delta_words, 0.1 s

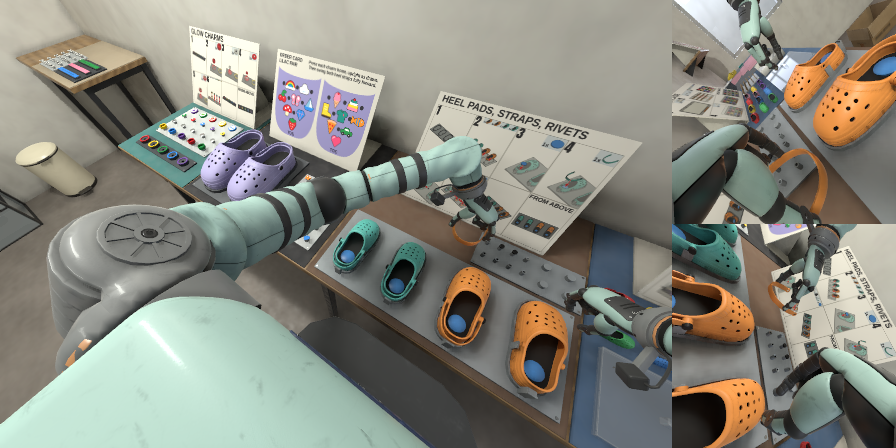R 421 476 99, 16 99 -5, -5 6 100, 11, tips 13 22 105, 13 56 105, 5 37 63. L 304 506 308, 0 100 0, -83 0 56, 47, tips 12 2 105, 12 -77 105, 6 -38 53. Base. Camera 594, -4 83 56, 100 5 0

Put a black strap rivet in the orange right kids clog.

R right 5 down 2 away 26 tipaway 3 ccw 8 tipright 3 open 1i500501500m500500500 L up 1 close 15t500488501i501512500m500500500
